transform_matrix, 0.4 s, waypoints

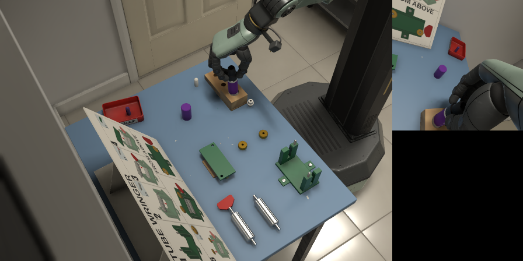R 549 145 124, -8 4 -100, 91 -41 -8, 19, tips 21 35 148, 31 72 149, 8 73 149, -13 52 67. Base. Camera 900 868 1036, -17 -53 -83, -93 37 -4
matrix: 0.414 0.907 -0.076 0.549 0.910 -0.412 0.036 0.145 0.001 -0.084 -0.996 0.124; gripper: 0.019; thumb: 0.021 0.035 0.148; index: 0.031 0.072 0.149; middle: 0.008 0.073 0.149; ring: -0.013 0.052 0.067
base: 0.000 0.000 0.000

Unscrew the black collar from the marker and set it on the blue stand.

matrix: -0.150 0.986 -0.076 0.552 0.989 0.151 -0.003 0.153 0.009 -0.076 -0.997 0.124; gripper: 0.003; thumb: 0.021 0.060 0.140; index: 0.029 0.064 0.146; middle: 0.008 0.064 0.144
